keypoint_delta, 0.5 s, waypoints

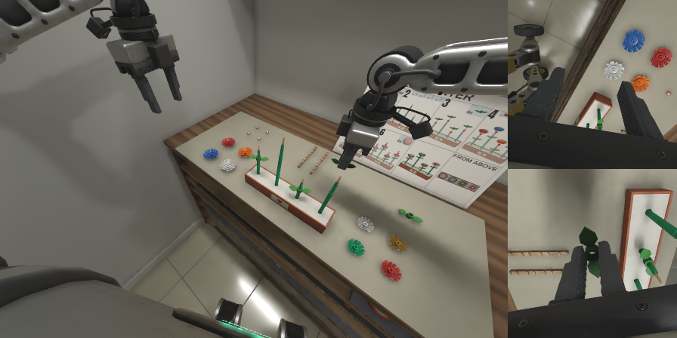R 228 303 303, 0 100 0, -47 0 -88, 15. L -207 186 389, 0 100 0, 42 0 91, 58. Base. Camera 467, 0 74 68, 100 0 0

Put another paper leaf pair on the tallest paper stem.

R343403514490500498507500502 L500500500500500500500500500 B500500500
